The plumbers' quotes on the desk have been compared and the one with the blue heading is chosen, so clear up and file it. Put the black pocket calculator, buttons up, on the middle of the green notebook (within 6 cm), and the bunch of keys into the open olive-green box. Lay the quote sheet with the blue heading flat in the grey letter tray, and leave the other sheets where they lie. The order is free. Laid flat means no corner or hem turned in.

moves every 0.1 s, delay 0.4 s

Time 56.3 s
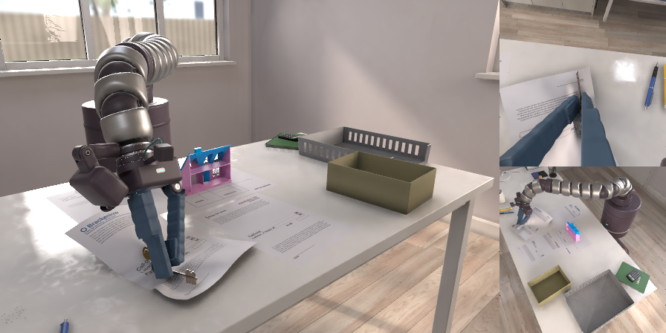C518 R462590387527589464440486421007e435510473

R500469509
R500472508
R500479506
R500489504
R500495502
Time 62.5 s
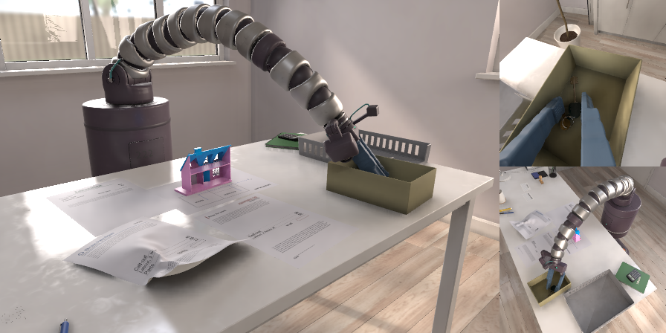C518 R583589483562578487475504403042e493494520

hold
hold
hold
hold
hold
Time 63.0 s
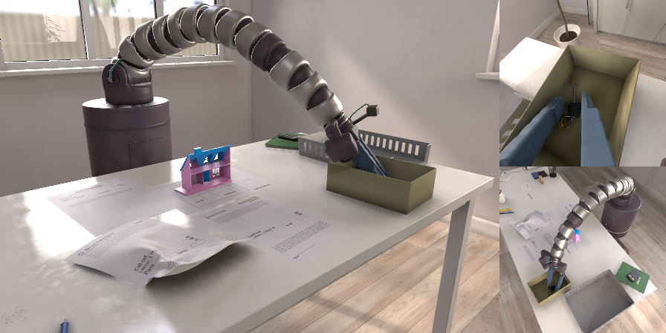C518 R582589482562578487475504403042e493494519

hold
hold
R498486500
R498473500
R497460501499500498500
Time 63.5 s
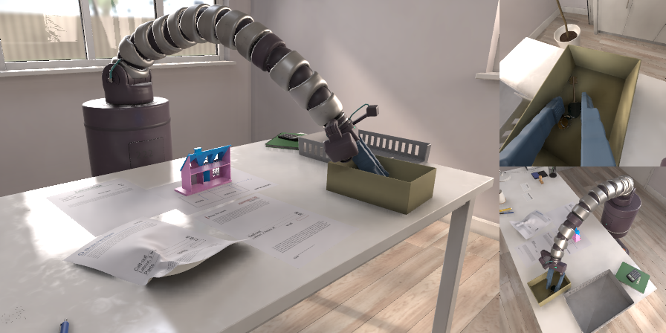C518 R583589482562578487475504403042e493494519

R495452501498500496500
R490447499497500494500
R484450495496500495513
R474461485497501496500
R464476475498502498500
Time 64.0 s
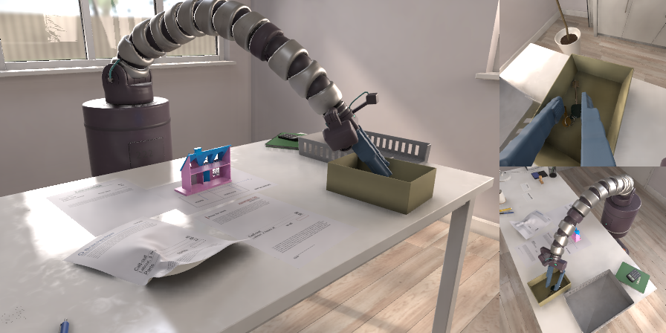C518 R582582482562577487475503403042e490486520

R458489470499503500500
R456495468500503500500
R456497467500503501500
R455499467500503501500
R455499467499503501500
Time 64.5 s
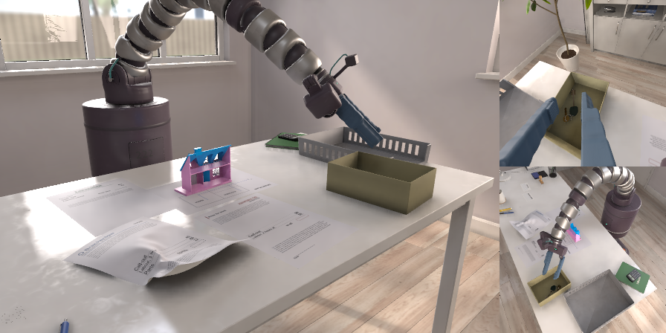C518 R571557477570569480474499404055e475468517

R455498467499503501500
R456498467500504501500
R455499466500504501500
R455501467499503501500
R456502468499503501500
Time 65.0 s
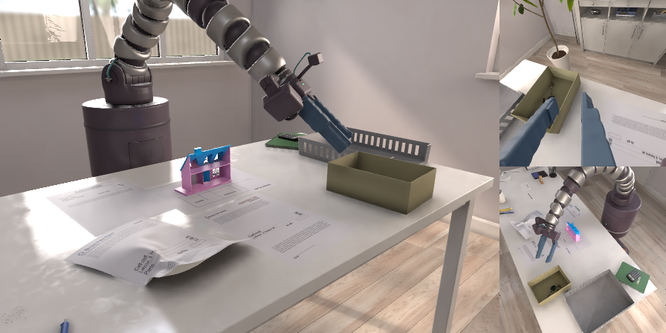C518 R548556459569568476468498405055e455466506

R457502468500503501500
R456502468500504501500
R456503469499504501500
R458504470499503501500
R458505469499503501500
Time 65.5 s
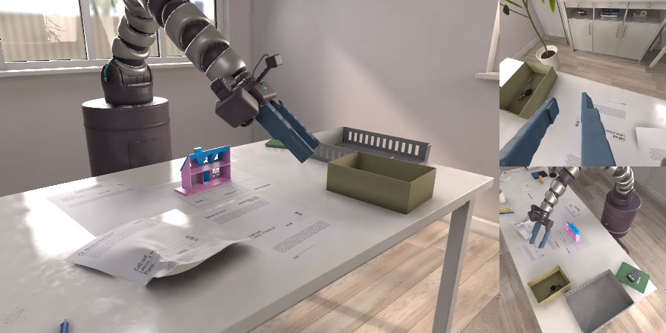C518 R525556442567568471463497407055e437466497

R457506469500504501500
R458506470500504501500e483500481
R458505469499504501500
R455509469499504501500e481506482
R457508469499504500500
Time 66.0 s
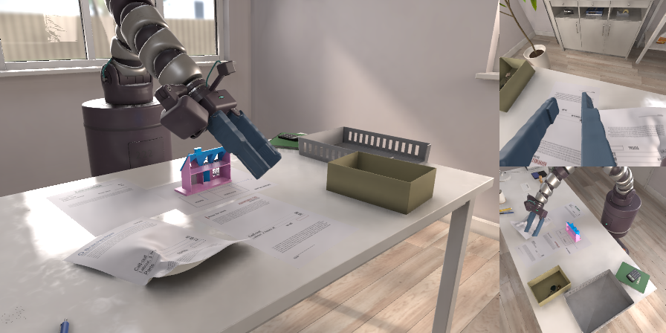C518 R504559425565568467458496409055e423470489

R458507470499503500500
R459507470499503501500
R458509470499504501500
R459508471499504501500
R464516475499504501500
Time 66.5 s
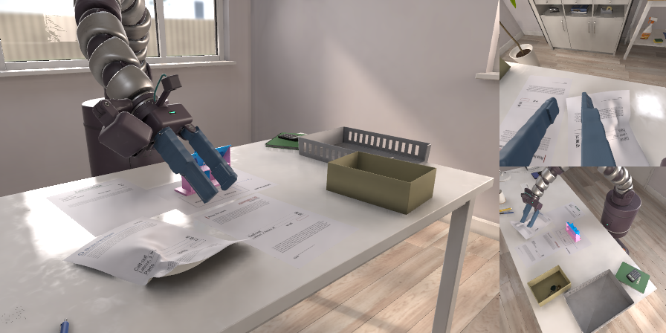C518 R478564406562569462451495413055e412473480

R471522479498503500500
R484523488
R495521498
R501511502499502500500
hold
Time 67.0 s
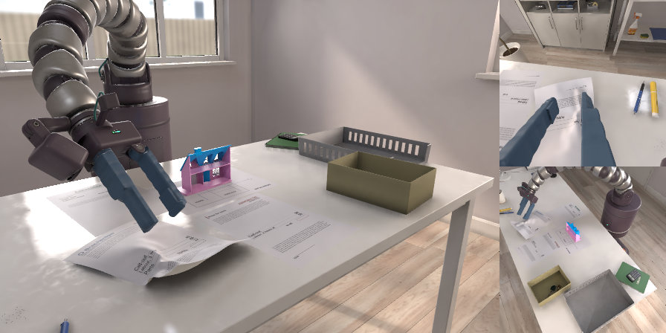C518 R456571390558570459447494415055e403483472

hold
hold
hold
hold
R501499502
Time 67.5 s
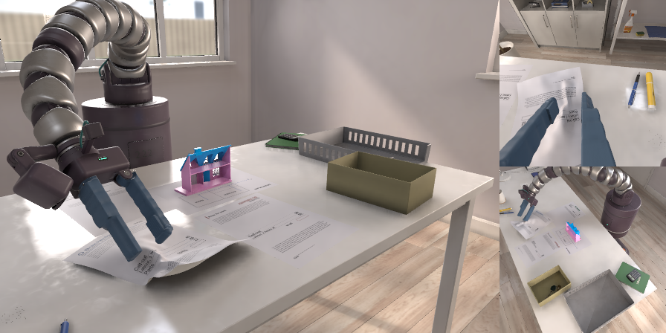C518 R452580386558569457445494417055e402492470

R502499503
hold
hold
hold
R506504501500500500503
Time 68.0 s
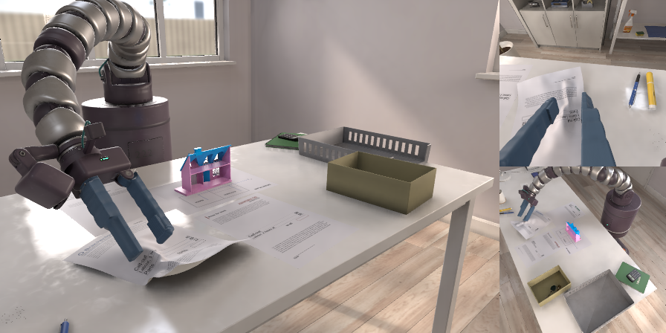C518 R452580387558569456445493417055e403492470

R511511501
R511515501
R506513501
R503510501
R501508501
R500508501
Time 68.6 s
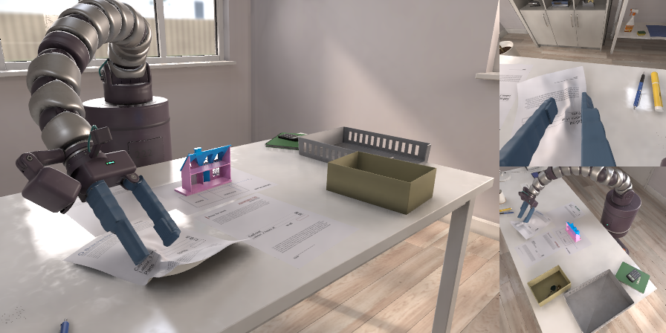C518 R455583387558569457445494417058e405494470

R500507501
R500505501
hold
hold
R500504501499500502505
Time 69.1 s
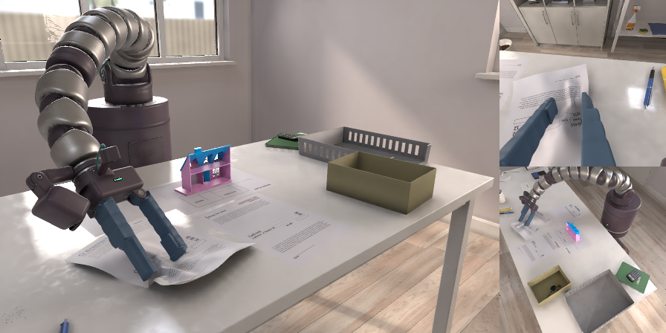C518 R457590387558569457445494417058e408500469

hold
hold
hold
R500504502498500501506
hold
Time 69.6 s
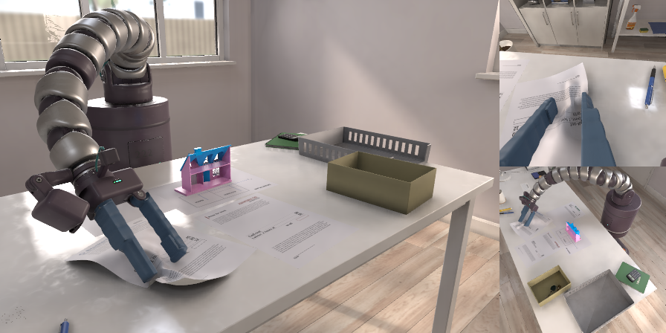C518 R457590387558569457445495417058e408501469

R500504502499499502506
R500503502499499502500
hold
hold
hold
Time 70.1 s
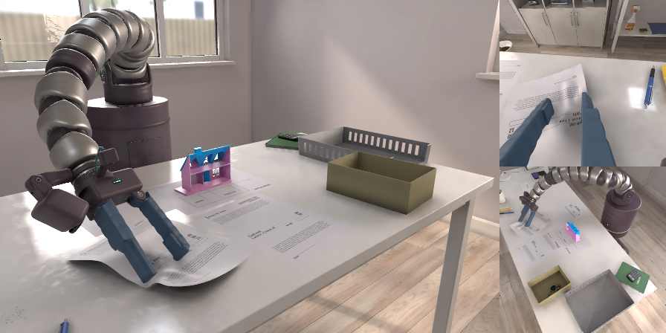C518 R457590387558569457445495417066e407501469

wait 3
R501504502500500501500
R501505502
hold
R501506502500499500504
hold
R501505502500500501507
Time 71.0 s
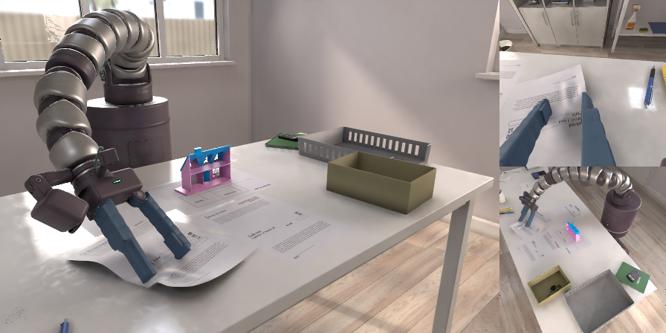C518 R457590387558569457445495417072e407501469

hold
hold
R501504503
R500501503
R500493503500499501500
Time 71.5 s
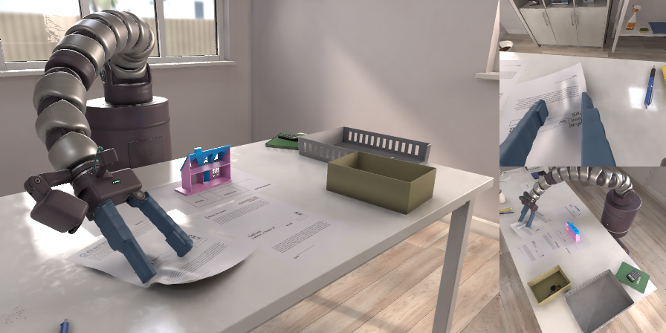C518 R457590387558569457445495417080e407501469

R499483503499499501500
R492472507
R485469511
R485473511500500500500
R489480508
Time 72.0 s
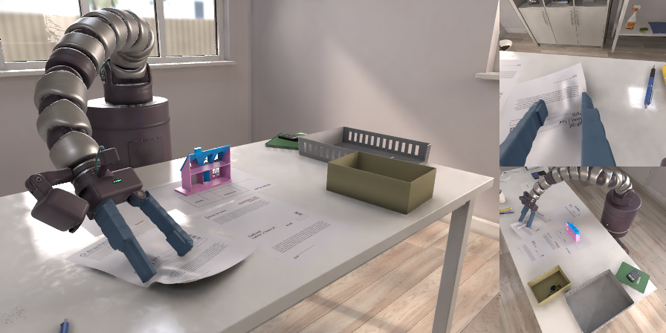C518 R457590387558569457445494417080e407500469

R495490506
hold
R500498501
hold
hold
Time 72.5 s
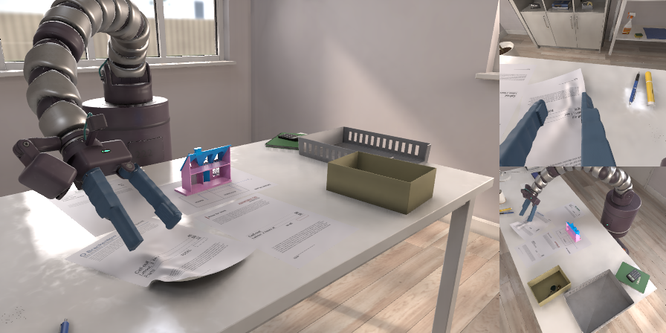C518 R451577391557569455445492417080e400486473

hold
R508497496500500500486
R518496489
R528497483501500500500
R533498480
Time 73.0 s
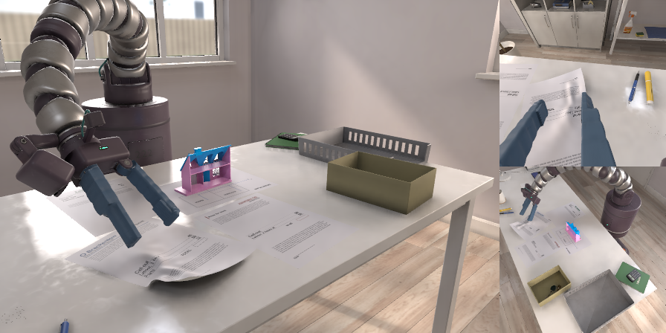C518 R451576391558569456445493417080e399486473

R531506482
R524517488
R512522494
R504523498
R501518500
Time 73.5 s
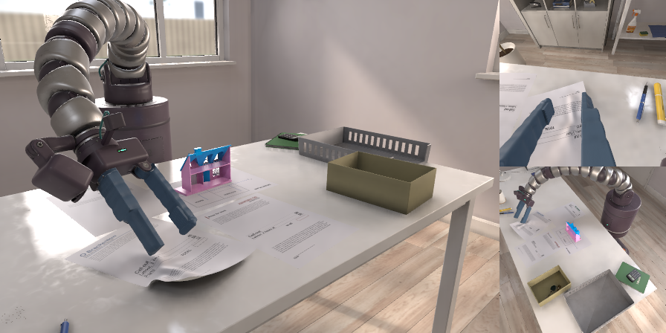C518 R463576383557571458446495416066e409490468

R501514501
R500511502
R500509502
R500505502
hold
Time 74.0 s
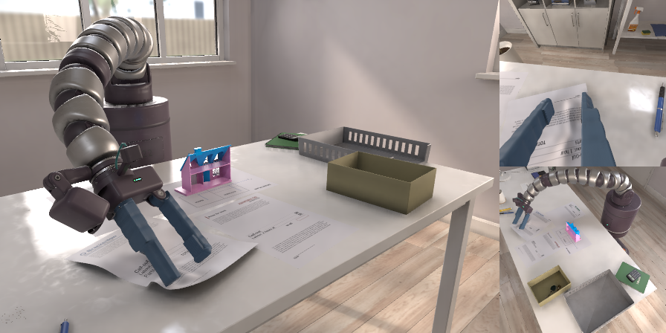C518 R467587380558570458445494416066e415503465

hold
R500505501499500501504
hold
hold
hold
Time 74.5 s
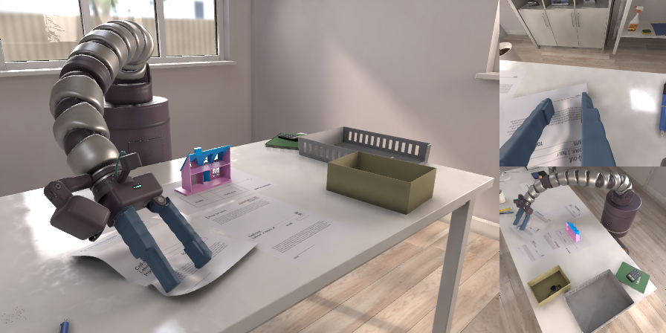C518 R467590380558569457445495417065e415506465

R500505502500500501506
hold
R500504502499500501504
hold
hold
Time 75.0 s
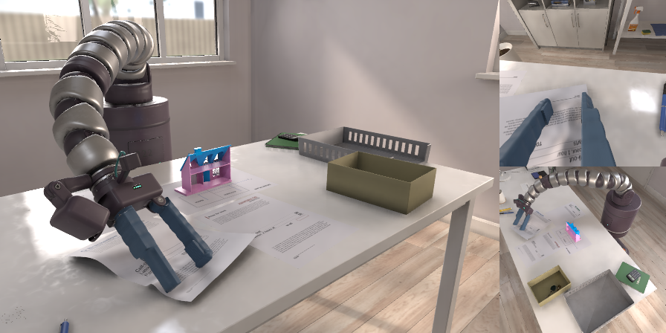C518 R467590380559569457445495417072e415507465

R500503502
R500501502
R500493502
R499484503
R491474507499500501500
R481470512
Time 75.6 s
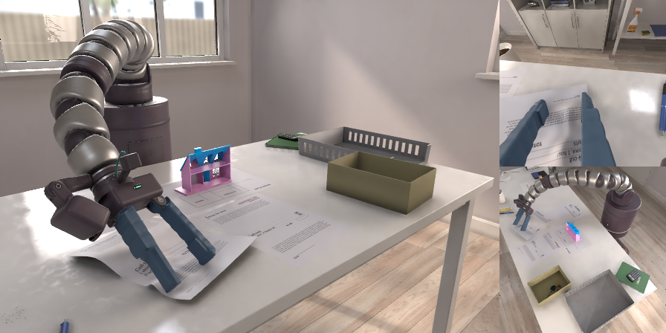C518 R467590380558569457445495417078e415506466

R477468515
R476473516
R481479513
R487484508
R493492505
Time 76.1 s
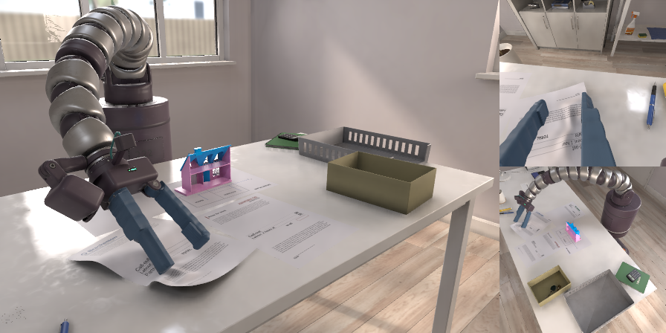C518 R464582383558568456445493417078e411496468

R498497503501499501500
R500498502
hold
hold
R500498501
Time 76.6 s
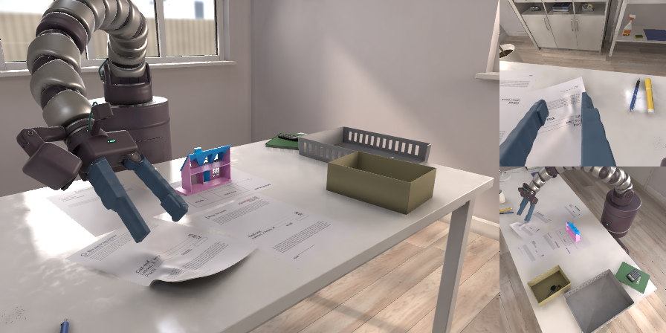C518 R455572389558569456445493417078e402484472

hold
R499498501
hold
hold
hold
R501498499499504500482
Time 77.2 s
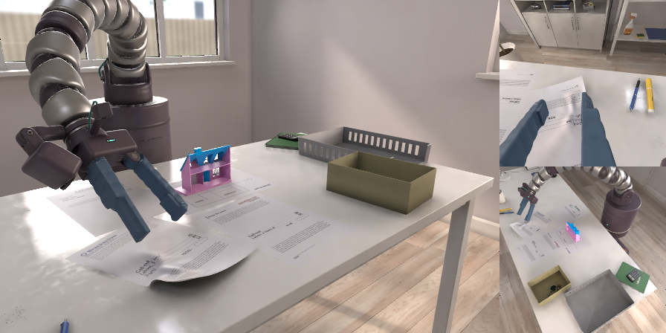C518 R455572389557569457445493417078e403484472

R502497497499509499500
R503496496498513499500
R503494493498517499500
R503495493498519500500
R503497494498519500500
R502496494497519500500
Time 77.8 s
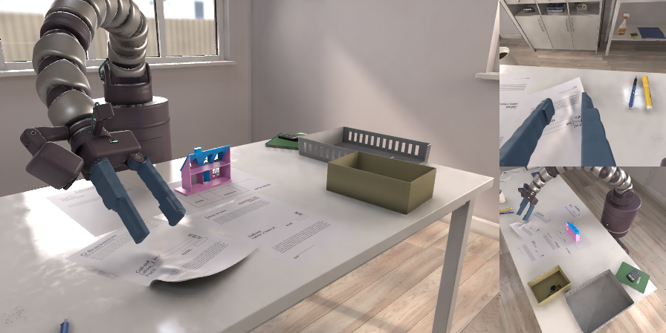C518 R455573388554568451438493422060e403483473

R502496494497520500500
R502497495498520500500
R501497497498520500495
R500496498498520501500
R500496499497520501500
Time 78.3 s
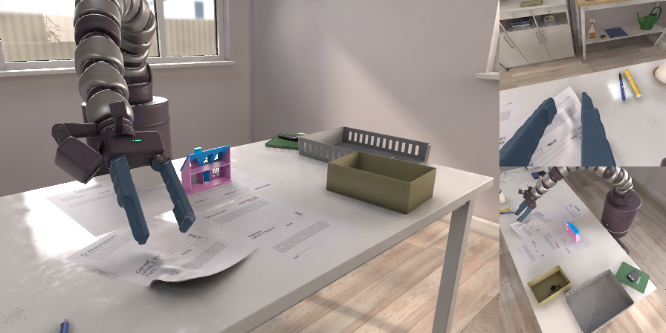C518 R457571383536565433416492447060e413482479

R499496500497520500500
R497496501498520500500
R496496502498520500500
R496498504498520500500
R495498505498520500500
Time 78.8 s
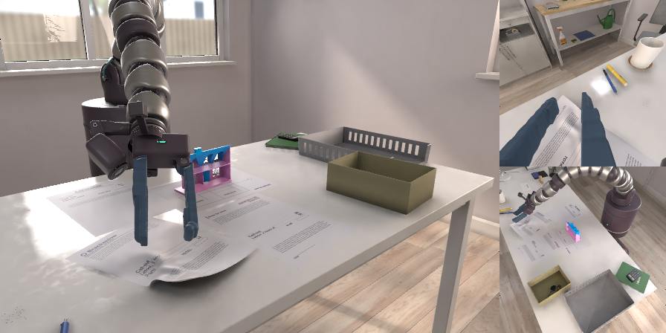C518 R457571381511562422402492480055e430484485

R494498506498520500500
R495498507498520500500
R496501507498519500500
R496509506498516500500
R498519505498513500500
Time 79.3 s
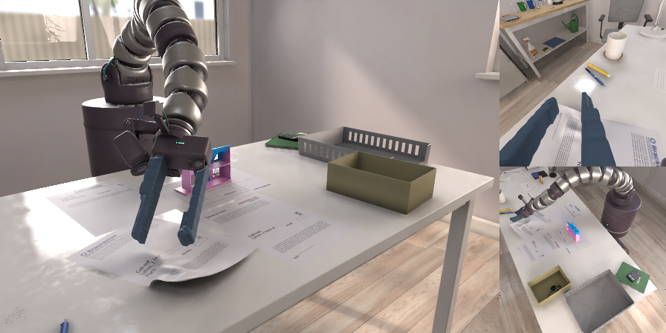C518 R455571382486560422401494513055e448486487

R499528503
R500529501
R499526501499500501500
R500520500
R500515501
